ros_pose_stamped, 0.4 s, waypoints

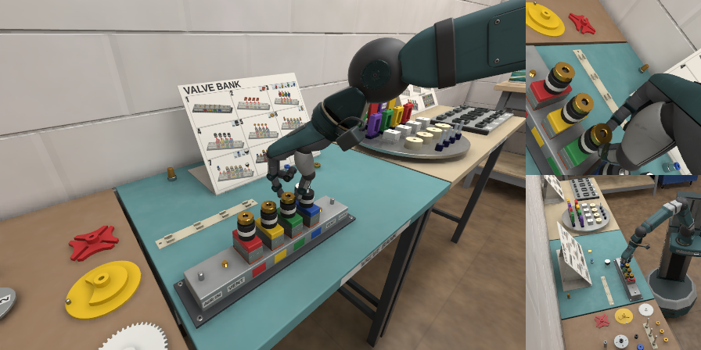R 541 -415 118, 0 0 -100, 75 -67 0, 7, tips 9 31 123, 16 61 125, 7 44 75. Base. Camera 659 -54 360, -17 -86 -47, -98 21 -2
pose: {position: {x: 0.5407, y: -0.4155, z: 0.1176}, orientation: {x: 0.913, y: 0.409, z: -0.002, w: 0.000}}
gripper: {position: 0.0068}
thumb: {thumb_x: 0.0094, thumb_y: 0.0306, thumb_z: 0.1232}
index: {index_x: 0.0155, index_y: 0.0605, index_z: 0.1252}
middle: {middle_x: 0.0066, middle_y: 0.0444, middle_z: 0.0749}
base: {forward: 0.0000, left: 0.0000, turn_left: 0.000}

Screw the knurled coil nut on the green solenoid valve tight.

pose: {position: {x: 0.5402, y: -0.4144, z: 0.1179}, orientation: {x: 0.913, y: 0.407, z: -0.002, w: -0.001}}
gripper: {position: 0.0162}
thumb: {thumb_x: 0.0051, thumb_y: 0.0247, thumb_z: 0.1246}
index: {index_x: 0.0261, index_y: 0.0656, index_z: 0.1260}
middle: {middle_x: 0.0066, middle_y: 0.0447, middle_z: 0.0742}
base: {forward: 0.0000, left: 0.0000, turn_left: 0.001}
